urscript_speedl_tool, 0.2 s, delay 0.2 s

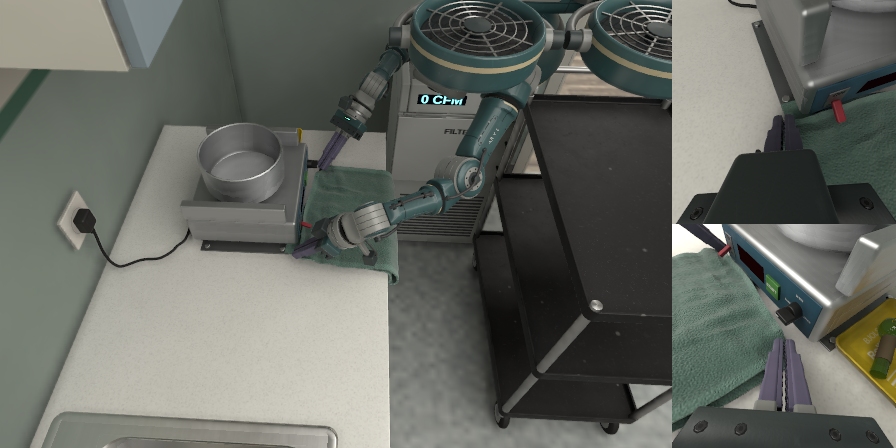R -35 863 870, -55 60 -58, -73 0 68, 3. L -83 864 602, -64 74 21, 31 0 95, 2. Camera 1796, 0 79 62, 100 0 0

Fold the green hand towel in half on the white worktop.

speedl(in_tool([0.000, 0.000, 0.000, 0.00, 0.00, 0.00]), a=5) # right
rq_move(237) # right
speedl(in_tool([-0.003, 0.000, -0.005, 0.00, 0.00, 0.00]), a=5) # left
rq_move(238) # left
